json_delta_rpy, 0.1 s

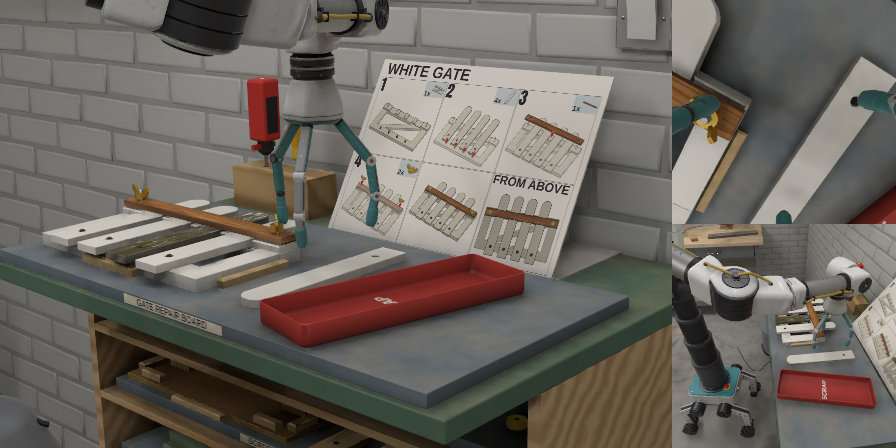R 646 -142 81, 0 0 -100, 16 -99 0, 135, tips 0 -68 201, 66 38 199, -66 38 200. Base. Camera -216 -1366 478, 57 78 -26, 80 -60 -3

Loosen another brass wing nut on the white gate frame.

{"arm": {"position": {"x": -6.8, "y": -3.3, "z": 0.1}, "grip": 0.81, "thumb": {"thumb_x": 0.0, "thumb_y": -1.5, "thumb_z": 0.0}}}
